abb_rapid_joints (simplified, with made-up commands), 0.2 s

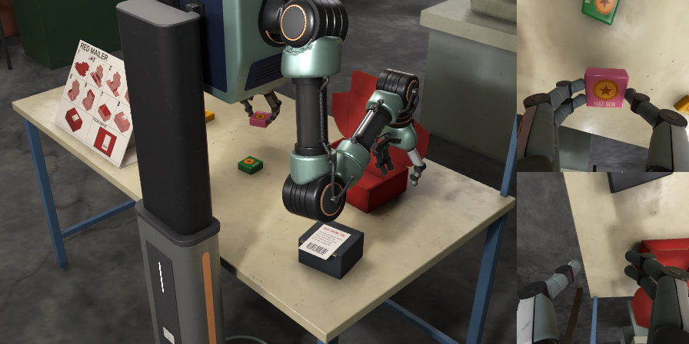R joints -16 13 135 12 -108 -81, 343 -264 221, 17 0 -99, 0 100 0, 60, tips 0 -39 145, 12 38 146, -12 38 146. L joints -5 15 107 11 -92 -62, 426 323 131, 16 7 -98, -41 91 0, 50, tips 0 38 145, 12 -30 146, -12 -30 146. Torso joints 872. Base. Camera -760 -1059 1048, 55 65 -52, 75 -66 -3
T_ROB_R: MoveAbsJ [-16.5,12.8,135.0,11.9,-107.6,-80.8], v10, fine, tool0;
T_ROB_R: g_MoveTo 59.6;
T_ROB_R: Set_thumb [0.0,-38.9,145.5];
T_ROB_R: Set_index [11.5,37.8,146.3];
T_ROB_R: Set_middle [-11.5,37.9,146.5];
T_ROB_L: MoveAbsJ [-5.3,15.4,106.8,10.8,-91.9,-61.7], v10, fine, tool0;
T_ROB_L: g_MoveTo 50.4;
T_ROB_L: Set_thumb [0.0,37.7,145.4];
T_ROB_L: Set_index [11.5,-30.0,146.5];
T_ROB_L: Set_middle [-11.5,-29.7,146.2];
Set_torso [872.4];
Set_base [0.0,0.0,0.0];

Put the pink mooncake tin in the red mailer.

T_ROB_R: MoveAbsJ [-16.7,13.0,135.2,12.1,-107.5,-80.7], v150, fine, tool0;
T_ROB_R: g_MoveTo 59.4;
T_ROB_R: Set_thumb [0.0,-38.5,145.4];
T_ROB_R: Set_index [11.5,37.8,146.1];
T_ROB_R: Set_middle [-11.5,38.4,146.1];
T_ROB_L: MoveAbsJ [-5.4,15.5,107.1,10.8,-92.0,-61.7], v100, fine, tool0;
T_ROB_L: g_MoveTo 35.8;
T_ROB_L: Set_thumb [0.0,20.0,142.3];
T_ROB_L: Set_index [11.5,-16.5,143.5];
T_ROB_L: Set_middle [-11.5,-16.1,143.2];
Set_base [-6.2,2.5,-2.6];
